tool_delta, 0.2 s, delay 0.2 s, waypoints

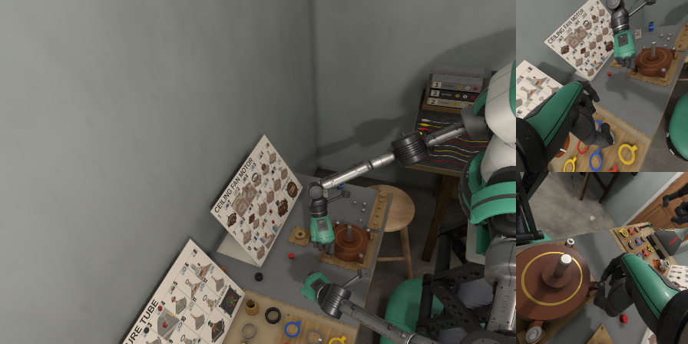R 90 1172 786, 1 100 4, 11 3 -99, 3, tips 18 33 106, 18 59 108, 6 44 69, -10 41 61, -21 40 55. L 54 1047 539, 16 98 9, 52 -1 -85, 31, tips 16 -15 107, 16 -78 108, 6 -44 75, -10 -40 66, -22 -39 59. Base. Camera 1235, -9 70 71, 99 13 0

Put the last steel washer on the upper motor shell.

R504497508503500500499t500500500i500499499m500500500r500499500l500500500 L500501501500500500499t500501500i500500500m499500500r500499500l501500500 B500500500
